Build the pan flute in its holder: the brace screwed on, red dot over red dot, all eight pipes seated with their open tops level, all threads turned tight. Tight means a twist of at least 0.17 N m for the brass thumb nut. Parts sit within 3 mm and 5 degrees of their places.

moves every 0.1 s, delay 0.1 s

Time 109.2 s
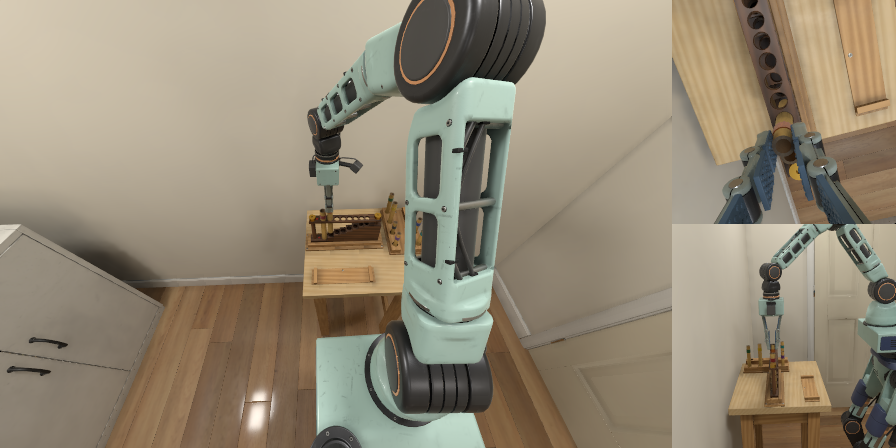C551 R493636377500600500503500400018e526516314

R500516500
R500516500
R500516500
R500516500
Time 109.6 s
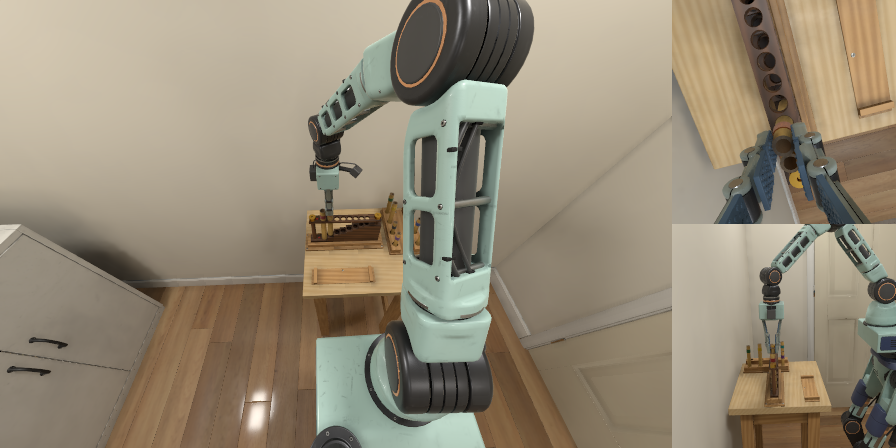C551 R493640377500600500503500400018e526517316

R500515500
R500514500
R500512500
hold
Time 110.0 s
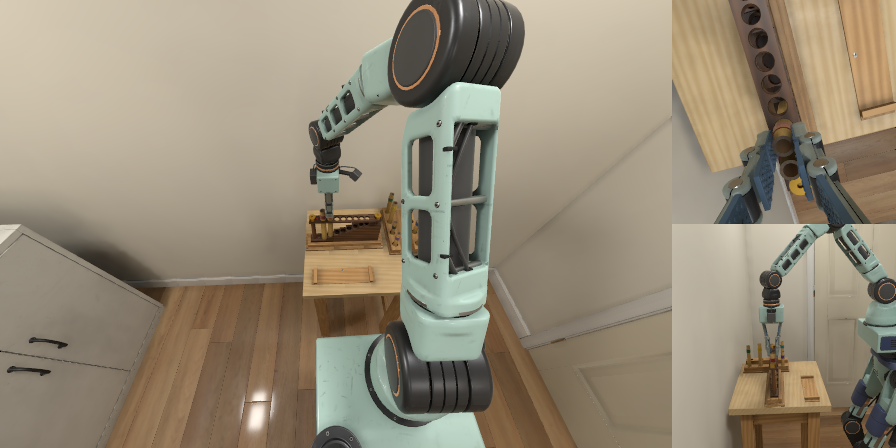C551 R493642377500600500503500400018e526518317

hold
R500505500
R500500500
R500499500
R500498500500500500514
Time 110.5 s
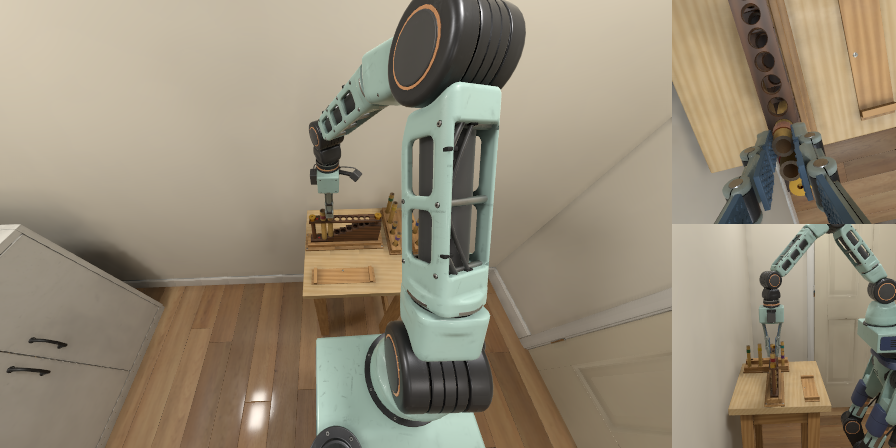C551 R493642376500600500503500400018e526518316

hold
hold
hold
hold
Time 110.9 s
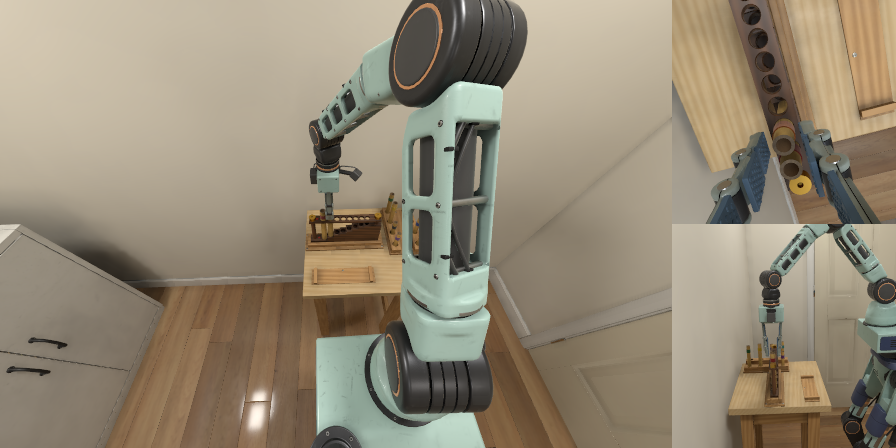C551 R493642376500600500503500400032e526518316

hold
R500491500
R502483500
R508484503
R517492506
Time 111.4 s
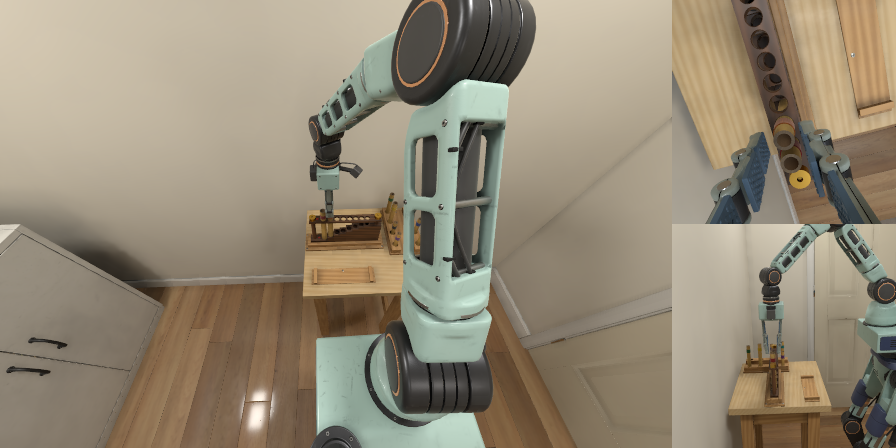C551 R493637376500600500504500400032e527516313

R531499511
R542503514
R548506516
R550507517
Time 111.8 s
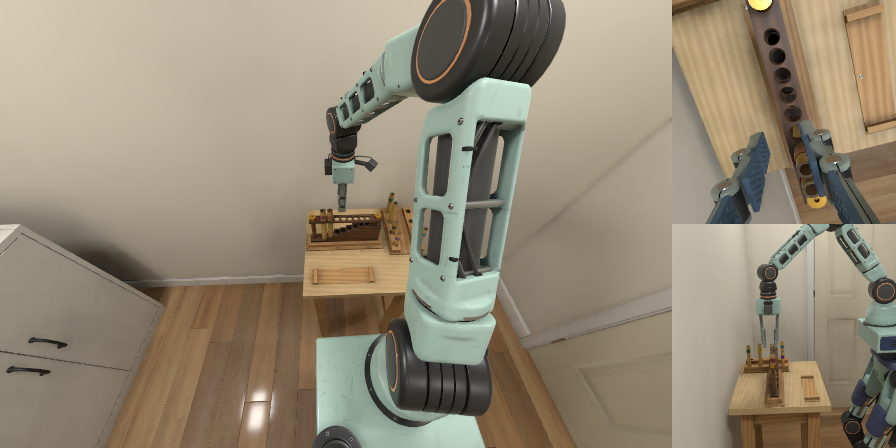C551 R508637381500600500504500400032e534517314

R550509517
R550509517
R550510517500499499500
R550510517
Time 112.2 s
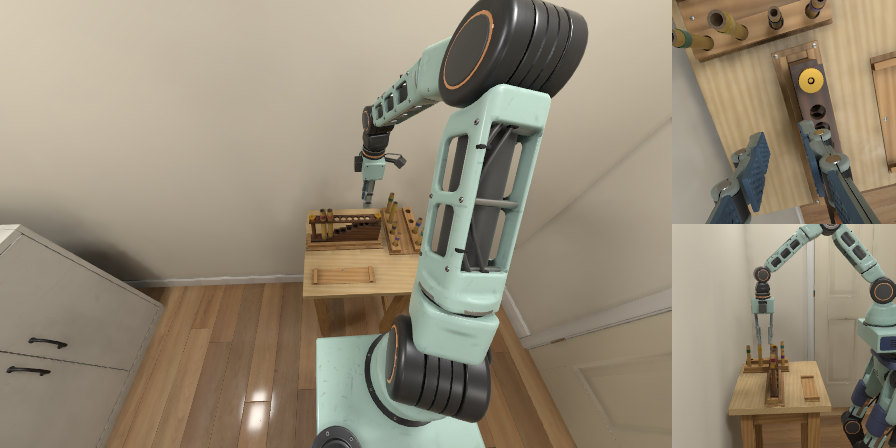C551 R530640389500600500504500400032e544521319

R547510516
R543509515
R534507512
R524505508
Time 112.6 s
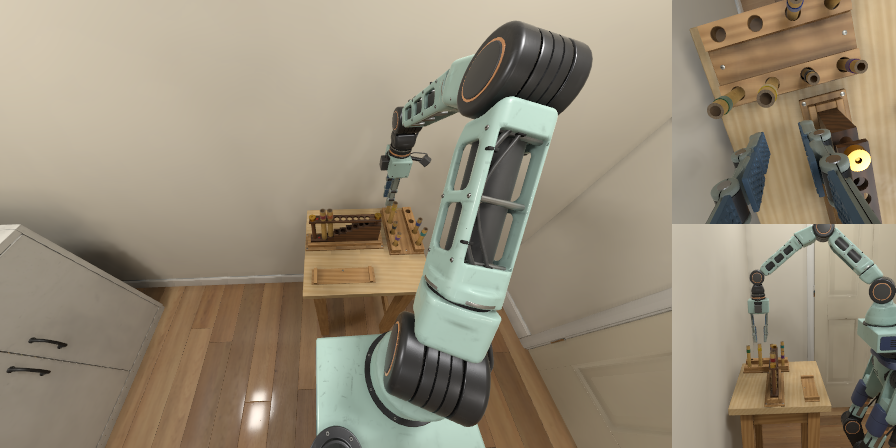C551 R549644396500600500504500400032e552528323

R512502504
hold
hold
hold
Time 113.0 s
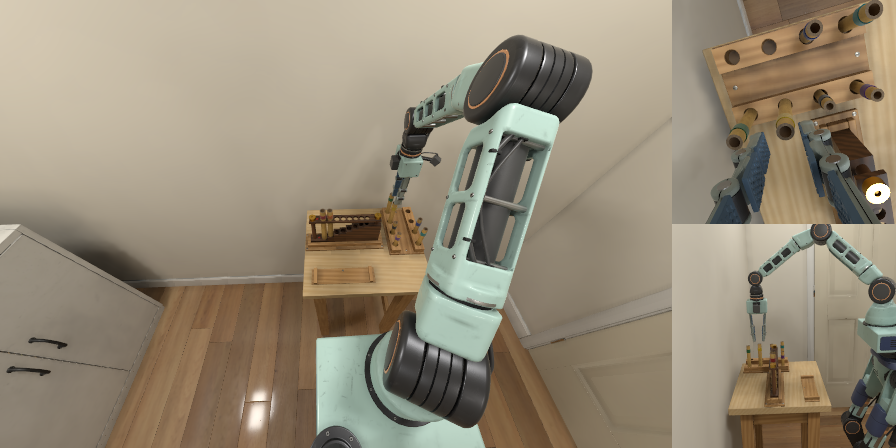C551 R554645397500600500504500400032e554529323

hold
R500509499
R500518499
R500520499
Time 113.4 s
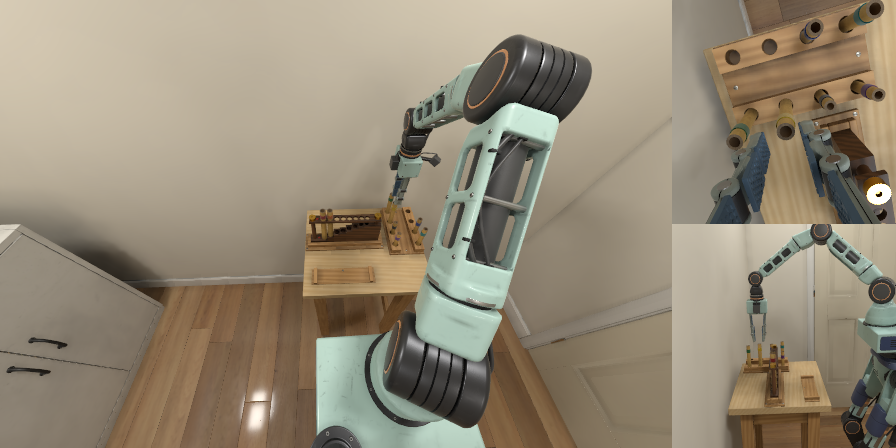C551 R554648397500600500504500400032e554530325

R500515500
R500509500
R500503500
hold
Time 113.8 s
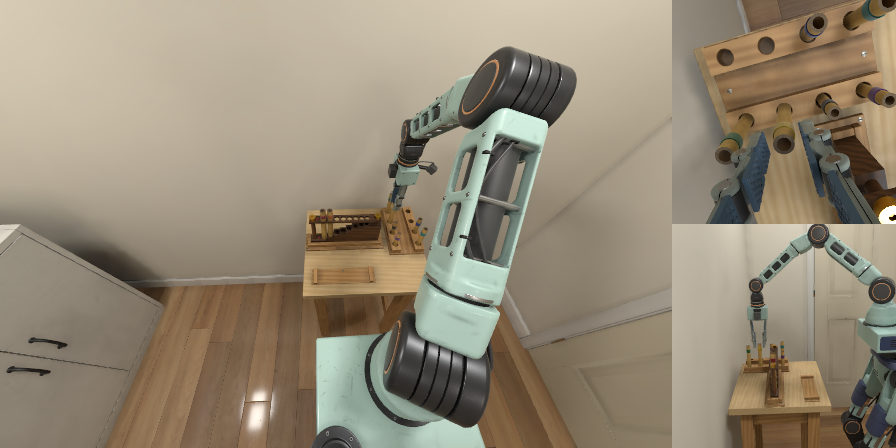C551 R554653397500600500504500400032e554532326

R500500500500500500478
R500500500
hold
hold
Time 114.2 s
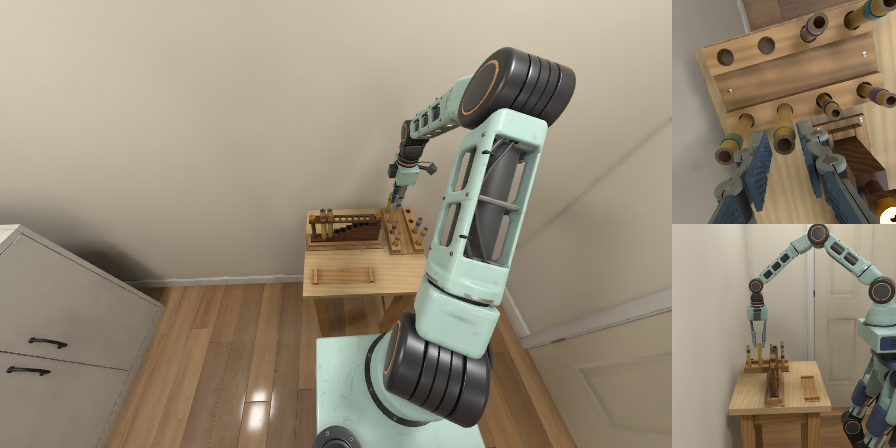C551 R554653397500600500504500400018e554532326

hold
hold
hold
hold
R500489500
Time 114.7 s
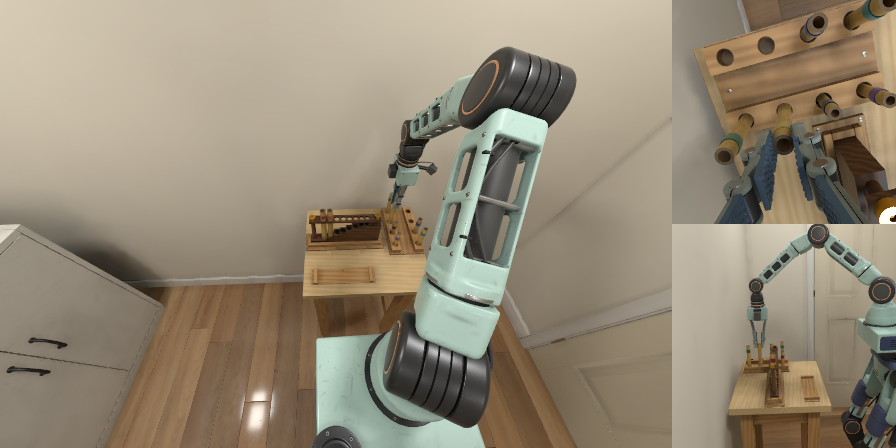C551 R554653397500600500504500400017e554532326

R499477500
R497465499
R493459497
R484458494
